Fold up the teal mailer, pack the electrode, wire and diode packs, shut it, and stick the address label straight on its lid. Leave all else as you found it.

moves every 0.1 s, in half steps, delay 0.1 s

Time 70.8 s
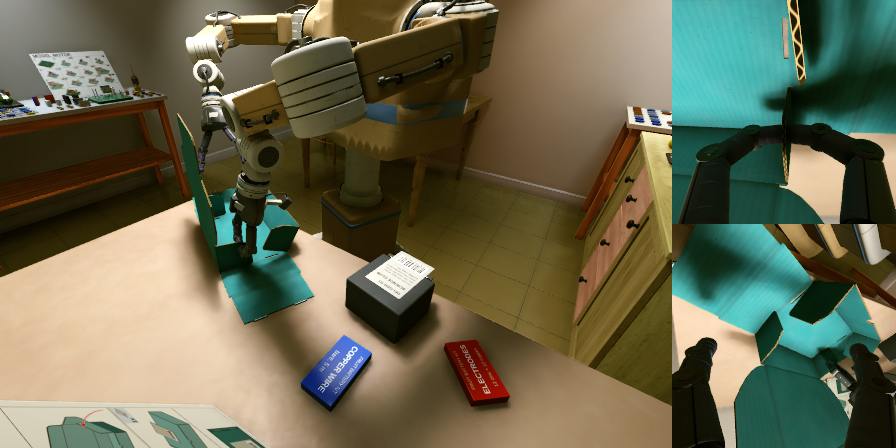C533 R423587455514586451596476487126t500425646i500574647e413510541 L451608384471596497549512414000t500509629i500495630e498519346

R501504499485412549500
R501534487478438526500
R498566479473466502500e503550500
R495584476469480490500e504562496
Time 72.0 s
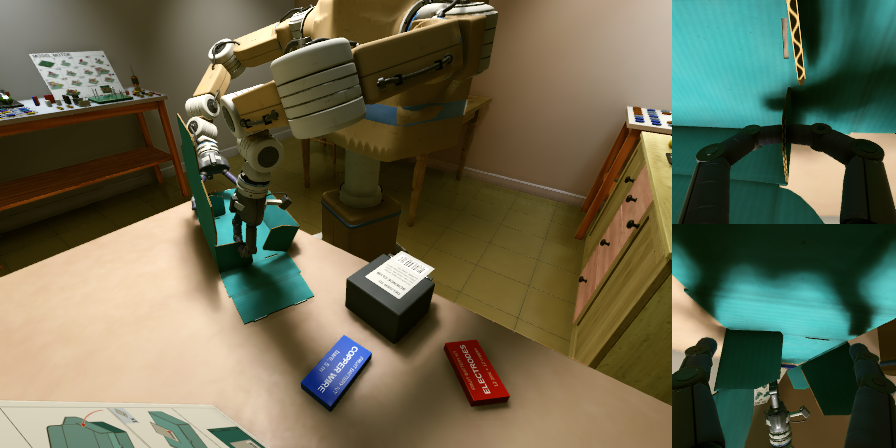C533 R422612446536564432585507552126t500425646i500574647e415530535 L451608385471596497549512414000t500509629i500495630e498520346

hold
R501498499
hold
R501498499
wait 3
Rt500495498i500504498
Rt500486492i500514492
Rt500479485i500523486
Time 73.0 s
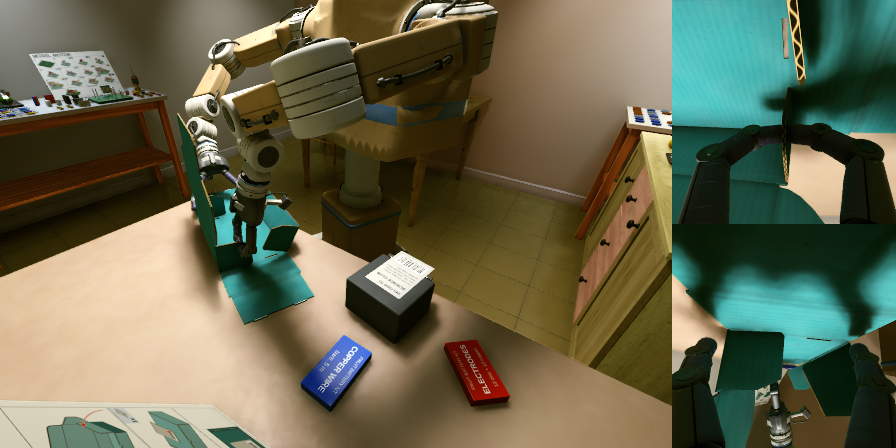C533 R422612446536564432586507551126t500425646i500574647e415530535 L451608385471596497549512414000t500509629i500495630e498520346

Rt500479483i500523484
Ri500516488
hold
Rt500498498
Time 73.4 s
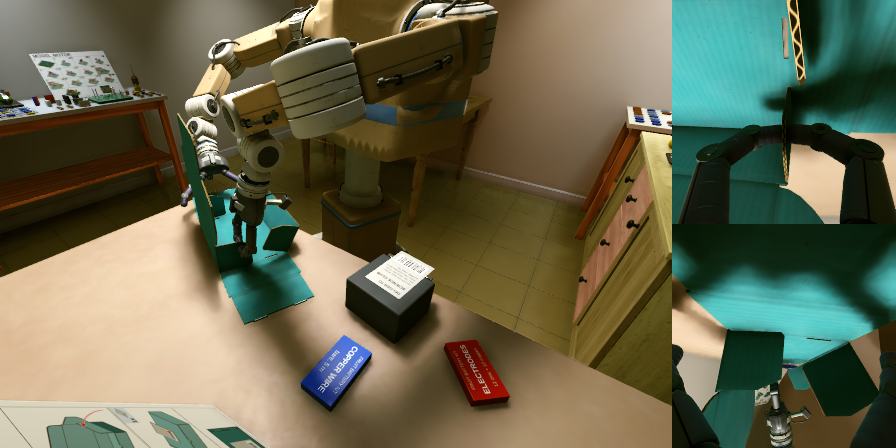C533 R422612446536564432586507551126t500401628i500599631e415530535 L451608385471596497549512414000t500509629i500495630e498520346

hold
R506498497
R528506479
R550514462500502500500
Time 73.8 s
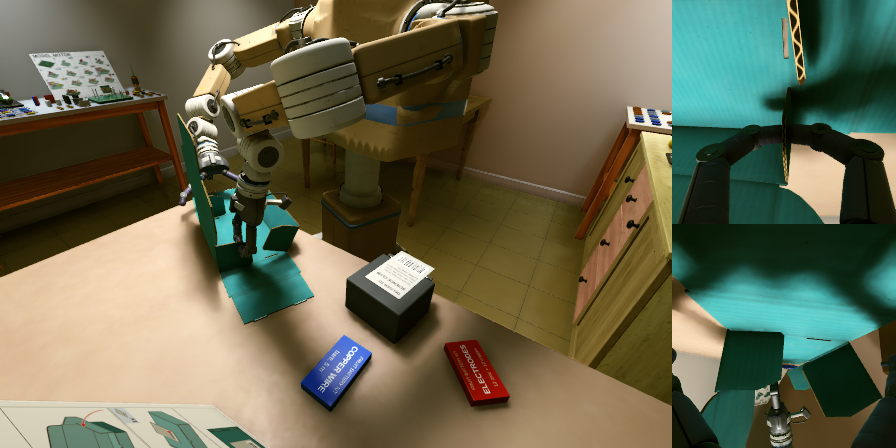C533 R422612446535564432586507551126t500399626i500602629e415530535 L451608385471596497549512414000t500509629i500495630e498520346

R548508455
R533500459497502500500
R522494468494500500500
R518492478492500500500t500506505i500493504
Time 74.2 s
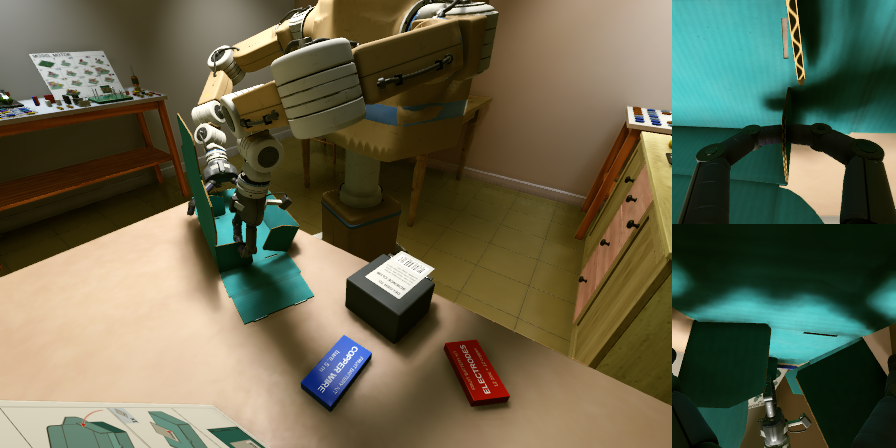C533 R431614437535563431586507550126t500399626i500602629e415534530 L451608385471596497549512414000t500509629i500495630e498520346

R509488487492500500500t500512510i500487509
R500488492492500500500t500512510i500501500
R497488494489500500500t500503501i500494504
R498488496489498500500t500498498i500492505
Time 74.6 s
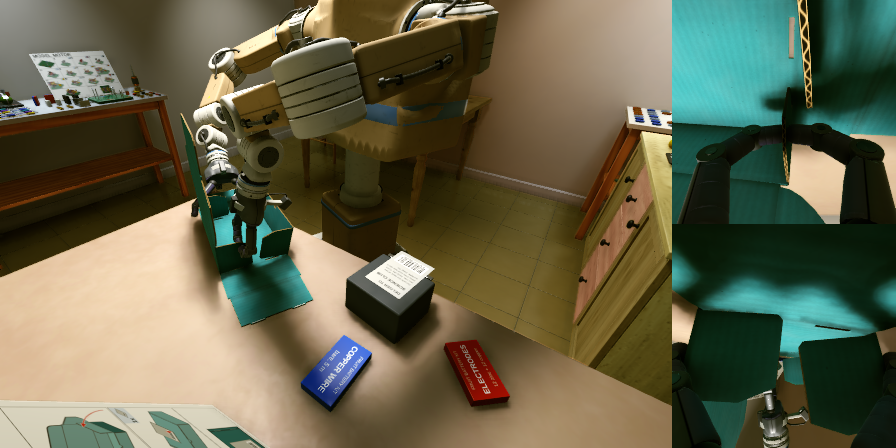C533 R431612434536559427586510550126t500408635i500600631e415536530 L451608384471596496549512414000t500510629i500495630e498519346

R498492496t500498498i500487508
R497494494t500502502i500492505
R497496494t500503502 L504502501501500499500
R497498494t500504502i500493504 Lt500487492i500522483
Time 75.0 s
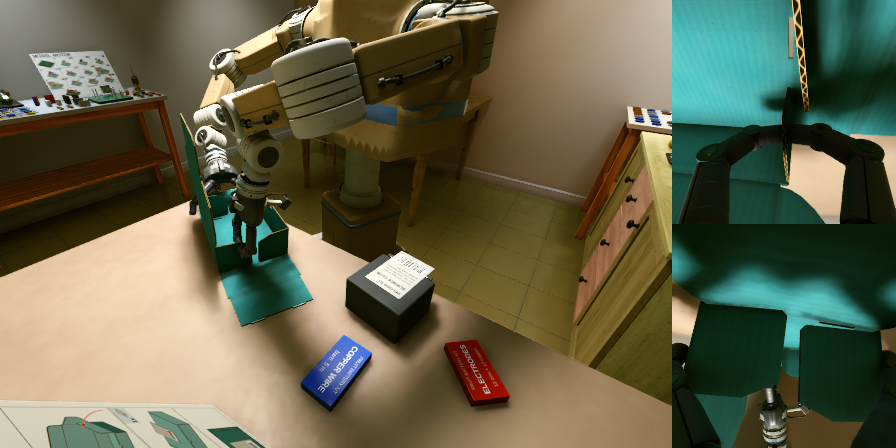C533 R431611434537556426585512551126t500408634i500594634e416536531 L451608384471596496550512414000t500510629i500495630e498520346

Rt500504502i500491505 L503502503t500495497i500509495
Rt500504503i500490506 L503502503501502499500t500501500i500499500
Ri500490505 L503500503501504499500t500503500i500497500
Rt500504503i500490505 L501500501501504499500t500505500i500495500
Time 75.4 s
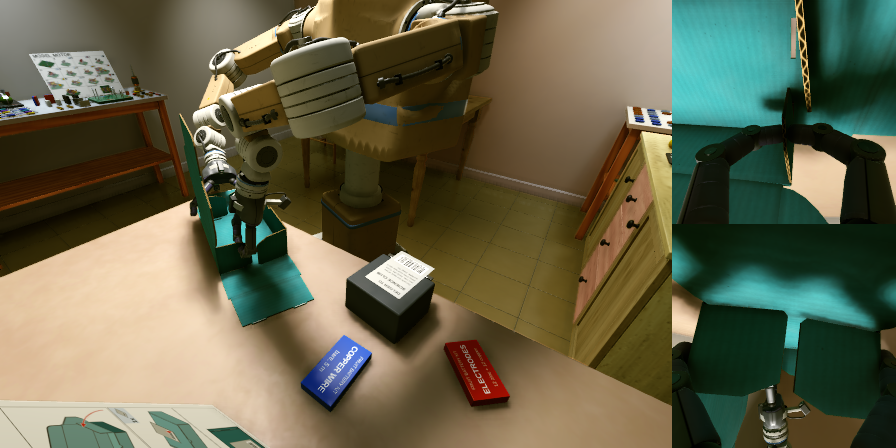C533 R431611434537556426585512551126t500411636i500590636e416536530 L451608384472596497550512414000t500511629i500494630e498519346

Rt500505503i500491504 L501498501501502499500t500515501i500482500
Rt500506503i500492504 L504490501501502499500t500514502
Rt500506503i500492504 L513456501503502494500t500508501i500489500
Rt500506504i500491505 L521428498504500493500t500499499
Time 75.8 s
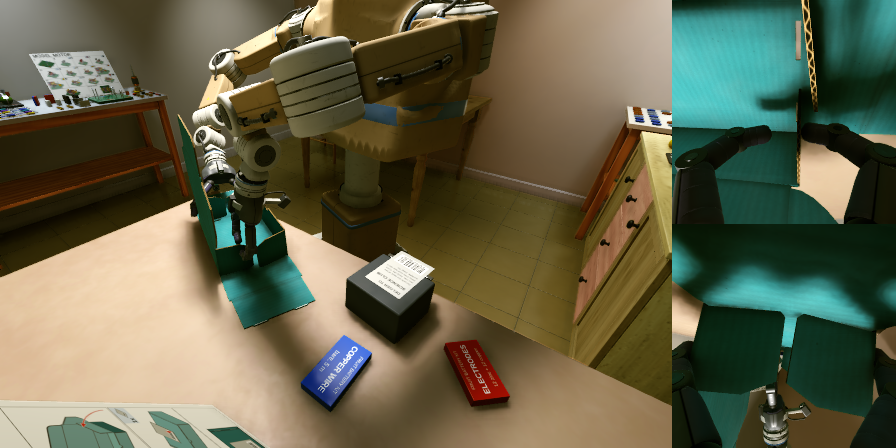C533 R430611433536556425585512551126t500414637i500586638e416536530 L451608385473596498548512413025t500523630i500481630e498519346

Rt500506504i500490505 L535438478504500493500t500497499
Rt500508504i500488506 L544470453504500493500
Rt500510505i500485507 L554500433505500491500
Rt500511505i500484507 L560524424507500493500
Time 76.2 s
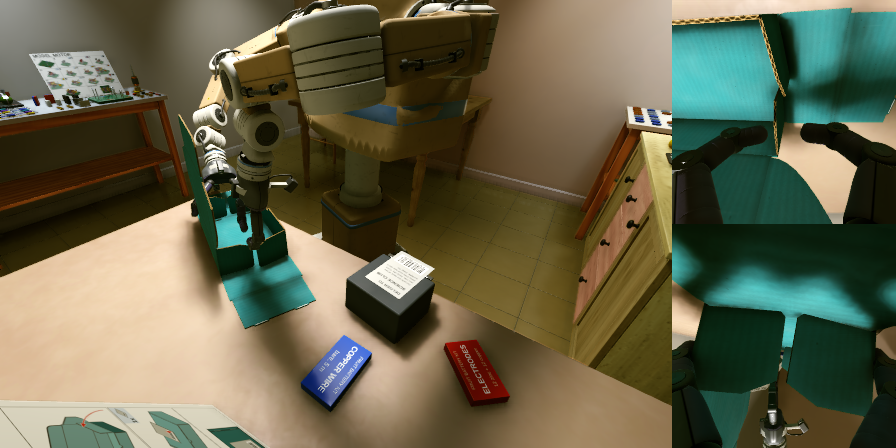C533 R430611433536556425586512550126t500415639i500586638e416536530 L458597379479598502549512413028t500523630i500478630e503512340

Ri500482508 L560544424507500493500e576520451
Rt500511505i500480508 L556554432507502493500
Rt500512505i500479508 L554560430508502494500
Rt500513506i500477509 L550558435508500494500
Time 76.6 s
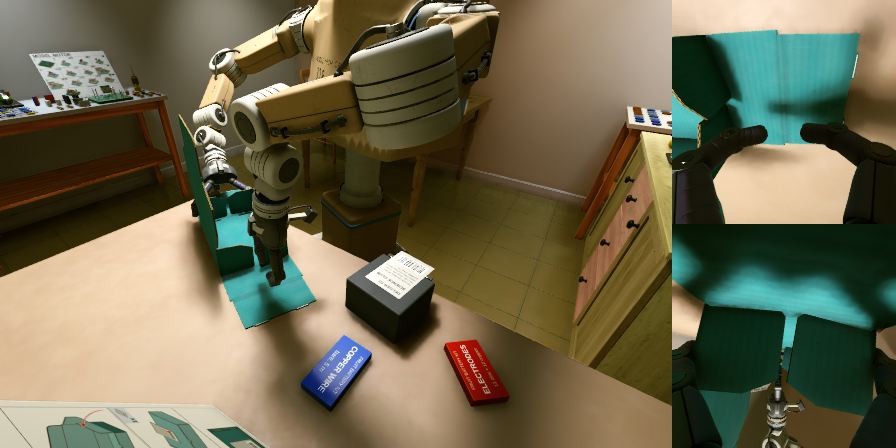C533 R430611433536556425586512550126t500416639i500585639e416536530 L471607363484598507549514414028t500523630i500478630e519516330

L533534459
Rt500514506i500475509
Rt500515507i500473510
Rt500516507i500472510 L500498503
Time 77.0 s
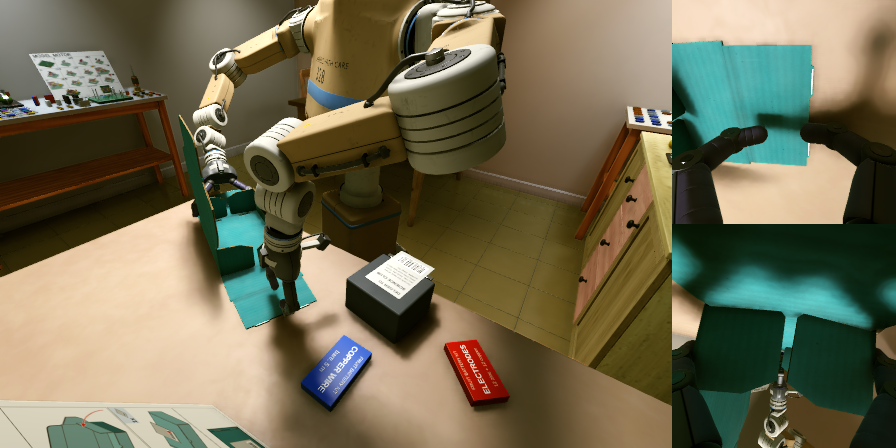C533 R431611433536556426586512550126t500416639i500585639e416536530 L476614356486599510549516414028t500523630i500478630e528520326

R501498501t500517507i500470510 L501500501
L504510490
Rt500519507i500468510 L505520480500502500500
Rt500520508i500466510 L504524484
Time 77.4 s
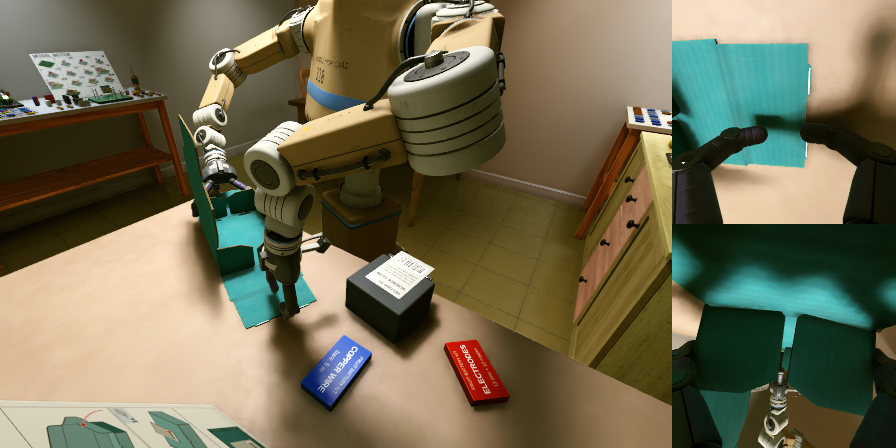C533 R431611433536556426586512550126t500417639i500585639e416536530 L476616354486599510549515414028t500523630i500478630e528520326

Rt500521508i500464511 L499518499
Rt500521508i500463511 L492508517
Rt500522508i500461511 L488498527
Rt500523508i500459510 L489480523507500504500
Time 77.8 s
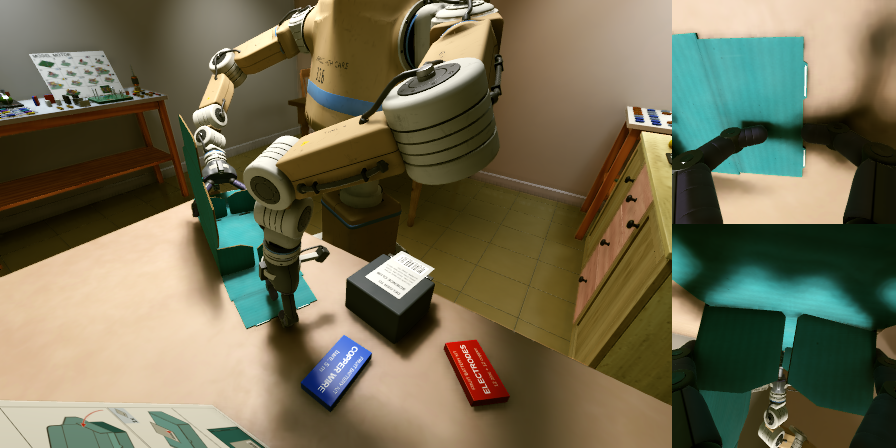C533 R430611433536556426586512550126t500417639i500585639e416536530 L475619354487599510548515414030t500524630i500478630e527523327

Rt500524508i500458510 L492466517513502507500
Rt500525509i500456511 L493460513514502508500t500493498
Rt500526509i500455511 L492462514514502508500t500491497
Rt500527509i500453511 L492466517513502509500t500490497
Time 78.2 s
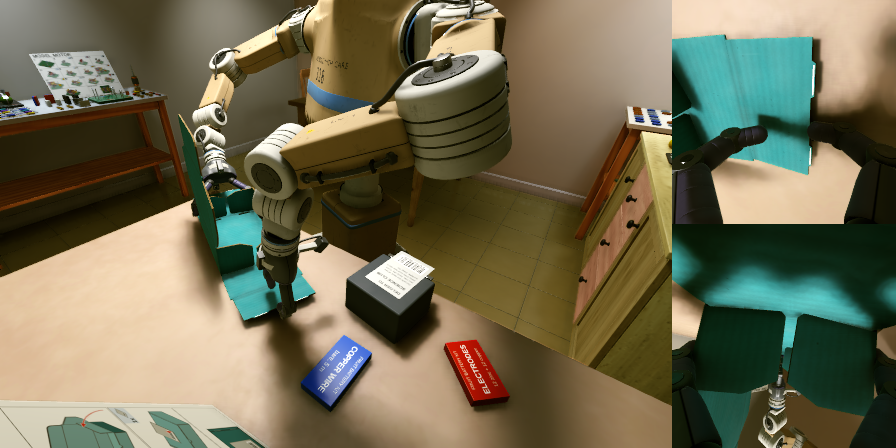C533 R430611434536556426586512550126t500417639i500584639e416536531 L474613357483597517547523415035t500529632i500478630e530521326

R505498494497500500500 L491468522513502509500t500489496
Rt500529509i500451510 L483462533514502508500t500488496e503486497
L476456546516502509500t500487496
Ri500449510 L469460559516502509500t500488497
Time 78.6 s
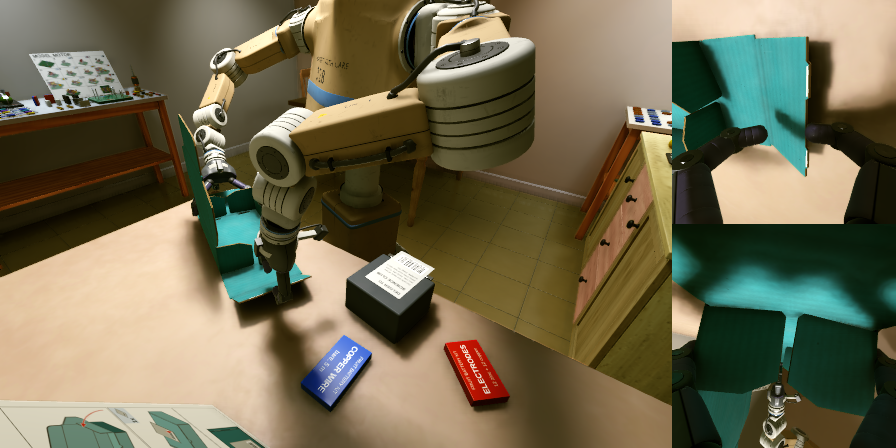C533 R430611435536556425586512550126t500418639i500585638e416536531 L472605360478594525545533417030t500524628i500478630e534518324

L469474559513500507500t500496502i500504500
L479492543507500504500t500502504
L491504524502500504500t500502504i500504501
L502514507496500502500t500501503i500504500
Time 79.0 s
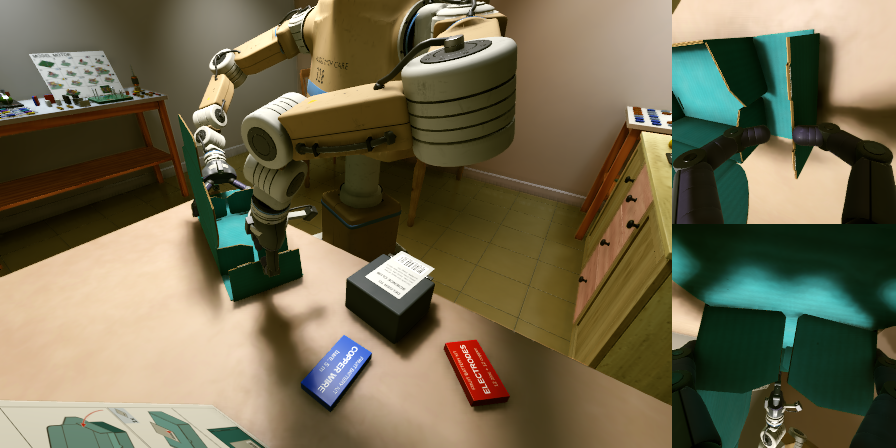C533 R430611433536555425586512550126t500418640i500584638e416537530 L466601370475591532543540419019t500515627i500480630e530518325

L508518494491500497500t500501504i500505500
L508514488493498496500t500503502i500505500
R503498500 L508510488493498496500i500505500
L508510488493500496500i500505500
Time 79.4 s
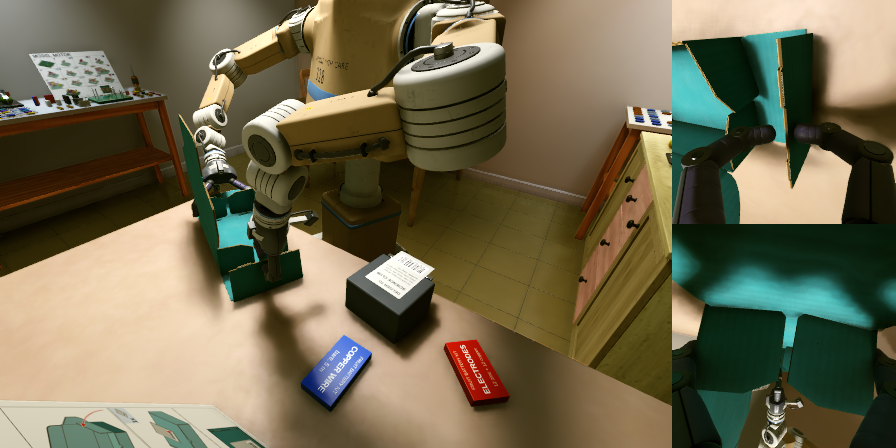C533 R430611433536555425586512550126t500418640i500584638e416537530 L467605369476593527544535418015t500518630i500486631e529519326

L508508488491500495500t500501500i500505500
L508508488490498496500i500505500
L507508490491498497500i500505500
Li500505500
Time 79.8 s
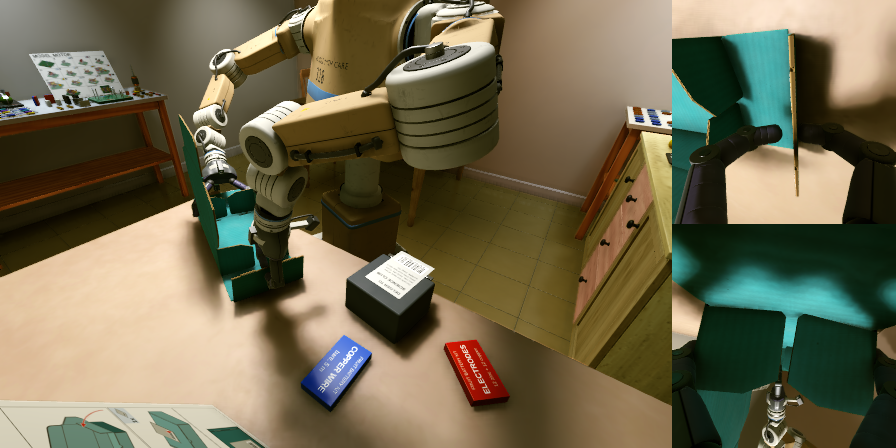C533 R430611433536555425586512550126t500418640i500584639e416537530 L469607366478595521546529416011t500519630i500492631e527519326

L503500500499500499500t500494498i500506496
Lt500487494i500514489
Lt500482489i500520482
Lt500484490i500519484
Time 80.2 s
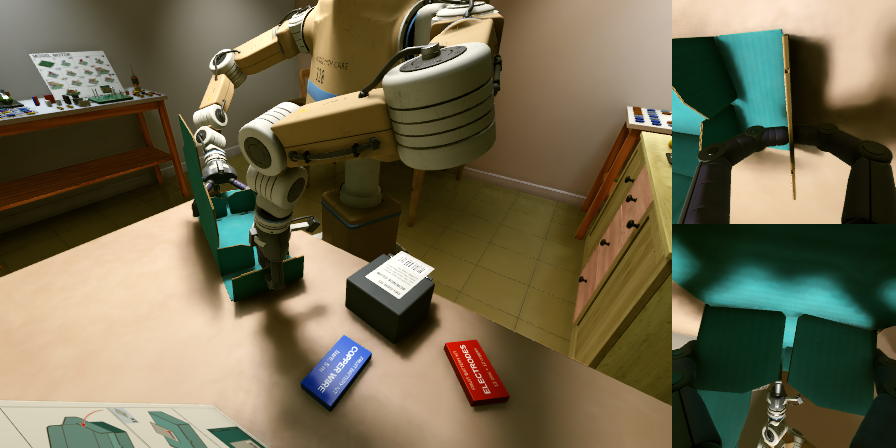C533 R430611433536555425586512550126t500418640i500584639e416537530 L469608365479596520546527416000t500514628i500498627e527519327

Lt500482489i500522483
L503492503t500483491i500521485
L502468510497500500500t500487492i500517488
L499442518492500500500t500489493i500515489
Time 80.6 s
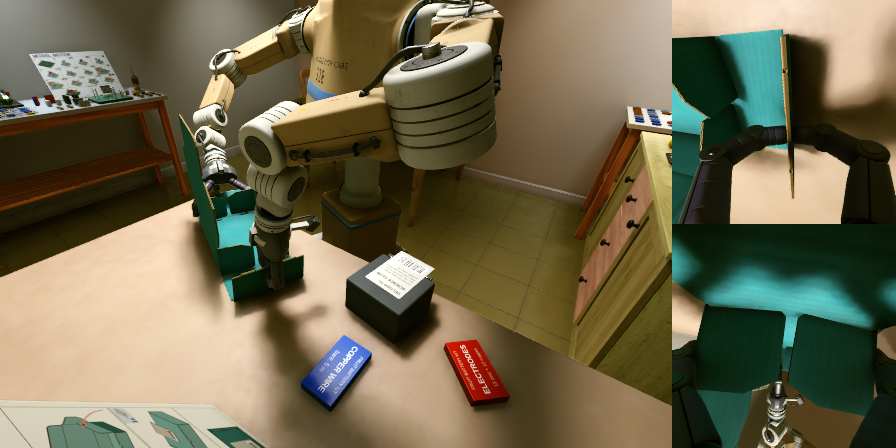C533 R430611433536555425586512550126t500418640i500584638e416537530 L469607365479596519547527416000t500513629i500498629e527519327

L492430529487500496500t500490493i500513490e452452516
L483434539487498493500t500491494i500512491e433446528
L473444549486498492500t500491495i500511492e419456542
L468452558487500493500t500491495e414452557
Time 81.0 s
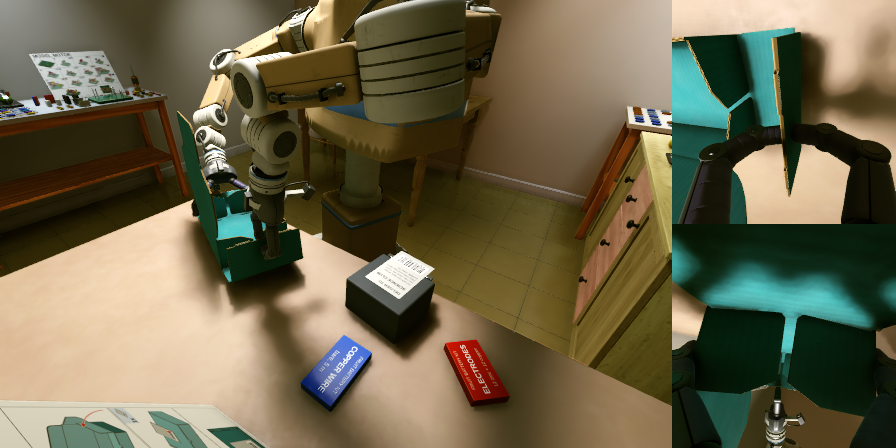C533 R431611433537555425586512550126t500417639i500585638e416537531 L467594371482598510549518414000t500514629i500498629e519510329

L471466558488500492500e420452559
Rt500528509i500448510 L473476552490500493500t500492496i500510493e430456563
L480486542491500495500e447468554
L487490529t500494497i500508495e467480538
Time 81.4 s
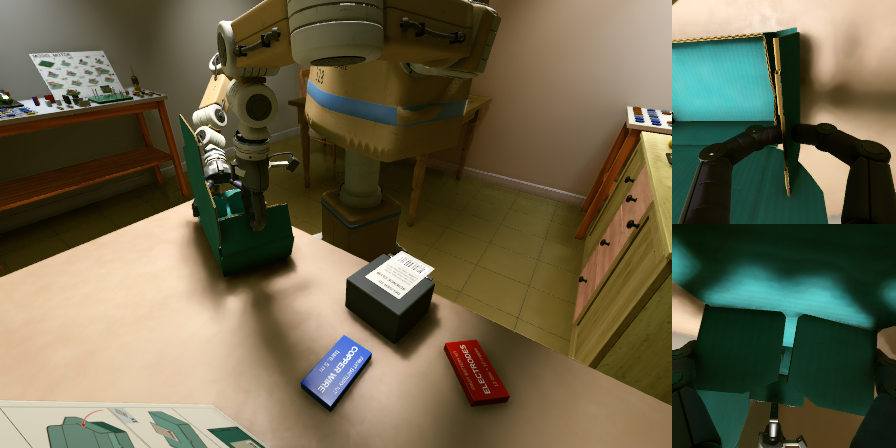C533 R430611433537555425585512551126t500418639i500584638e416537530 L460588382487599502549508413000t500514630i500498629e502501341

L505498494510500507500t500498499i500503498e527502471
L527502459526502516500t500501499i500500499e591526415
L539506438533504520500t500503499i500497499e630538397
L540510436536504520500t500505499i500495499e640542415
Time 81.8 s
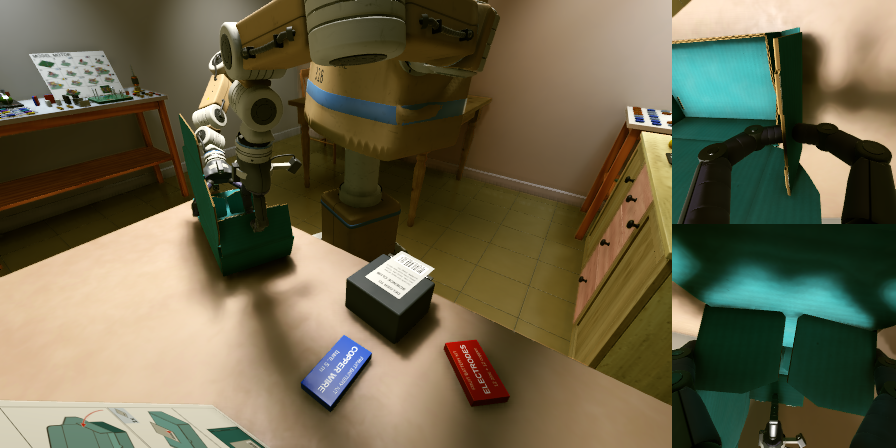C533 R430611433537555425585512551126t500418639i500584638e416536530 L462588379481598512548520414002t500515630i500497630e507500337

L539512438536504520500t500515500i500478500
L538516439533504520500t500513501i500480501
L538512439532504519500t500507501
L539510438533504520500t500498501
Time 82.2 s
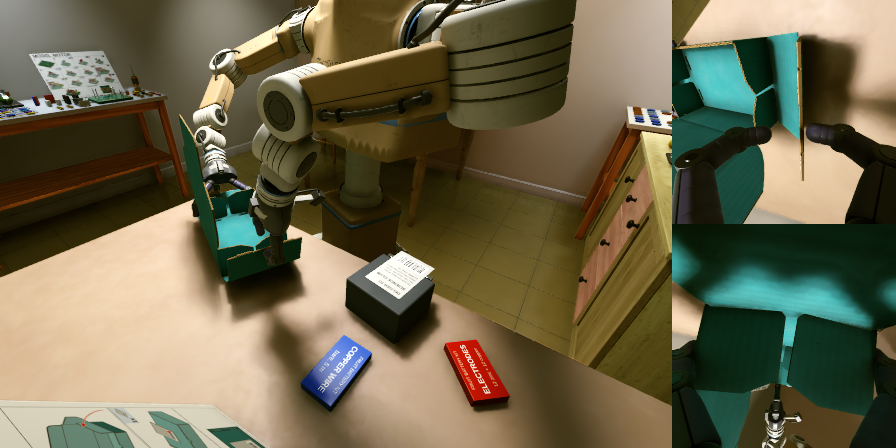C533 R431611433536555425586512550126t500417639i500584639e416537530 L470591366469588536541547422033t500529630i500479630e536509323

L538516442533504520500t500496500
L531530452533504520500
L519550471533504520500
L507564493533504520500
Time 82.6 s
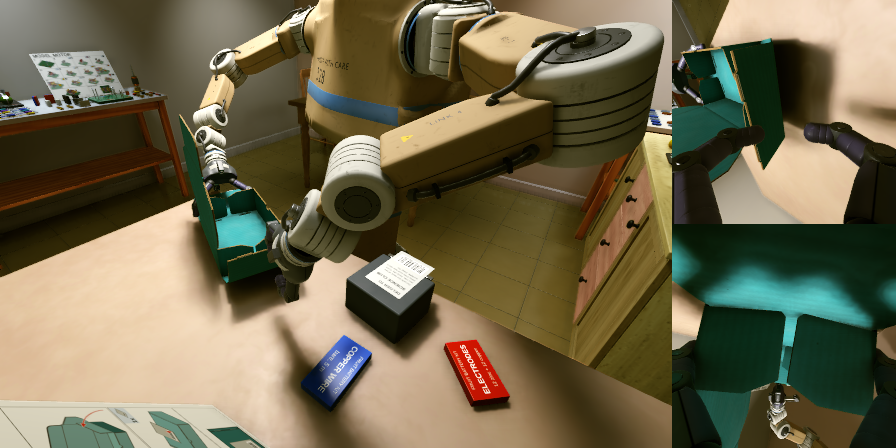C533 R431611433536555425586512550126t500417639i500584639e416537530 L476596355459571557530570435034t500526630i500475630e554516322

L490556529532504519500
L472538556529502519500
L461516573519500512500
L459500579509500505500e466524510
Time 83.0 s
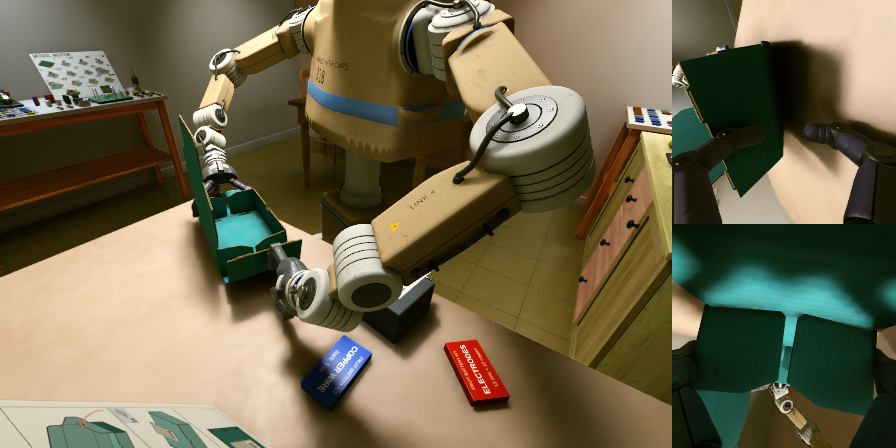C533 R431611433536555425586512550126t500417639i500584639e416537530 L473607362452550572518586452034t500525630i500475630e549528324

L455486581
Rt500527509i500447510 L457480578499500499500
L461472571490498493500i500500501
L467466562481496491500
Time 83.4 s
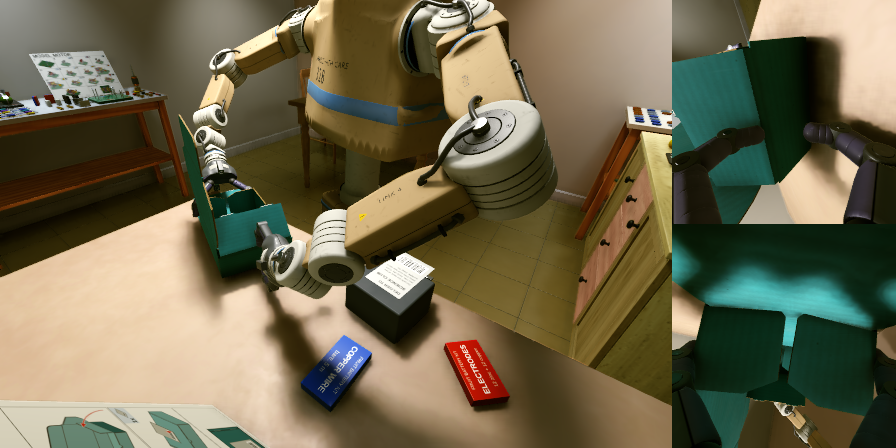C533 R430611433536555425586512550126t500417639i500584639e416537530 L463604378452550573518586453033t500525630i500475629e543532326

L472472553474496487500i500498502
L477482545470498483500
L488494530467496483500
L496500519466496484500i500497503
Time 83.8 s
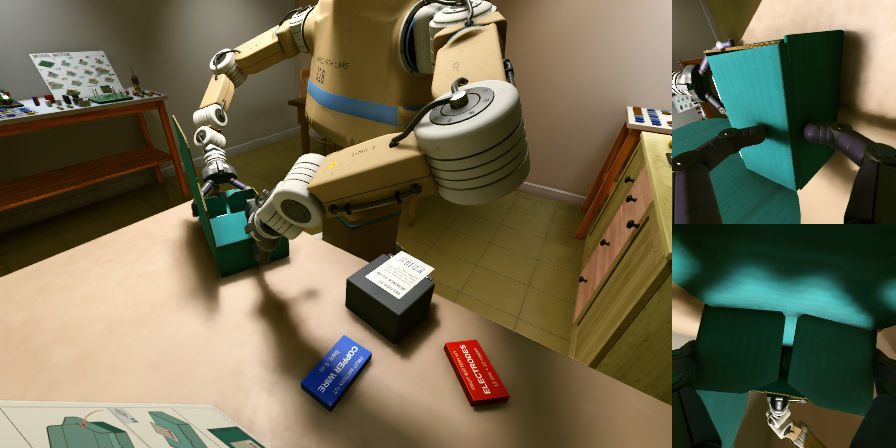C533 R430611434536555425586512550126t500417639i500584639e416536530 L458600388457567561527574438034t500526630i500476630e536527326

L503504511463496484500
L505508510466496484500i500504501e433470519
L503508508466496484500i500501500
L505510510464494483500t500496499i500505498
